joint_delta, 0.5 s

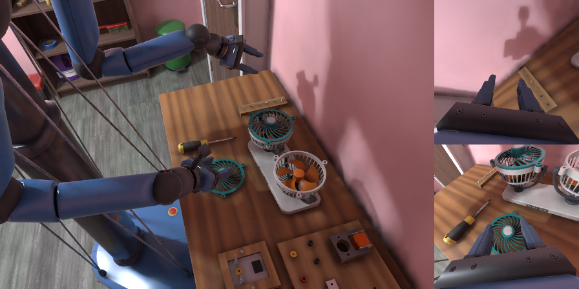R joints -10 -32 107 51 -38 113, 336 -62 79, 56 59 -59, 72 -69 0, 58. L joints 6 -17 116 0 -46 128, 506 264 184, 80 9 -59, -39 -66 -64, 47. Torso joints 794. Base. Camera 335 -557 768, 1 64 -76, 99 -11 -8

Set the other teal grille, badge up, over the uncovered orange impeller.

R507491491512507480500 B500500500
